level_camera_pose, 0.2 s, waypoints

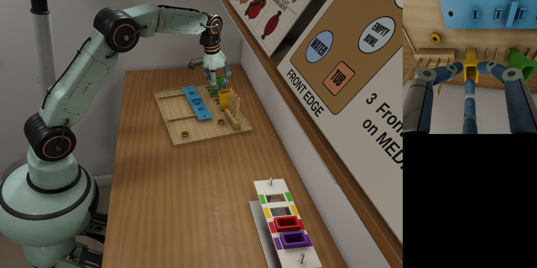R 66 624 1112, 16 99 4, 21 -8 97, 26, tips 0 -21 147, 18 11 147, -19 11 147. Base. Camera 756, 0 62 79, 100 0 0
R517656528516599504521492597026t500500500i500500500m500500500 B500500500

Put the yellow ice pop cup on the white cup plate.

R517659529516599505520491598026t500499500
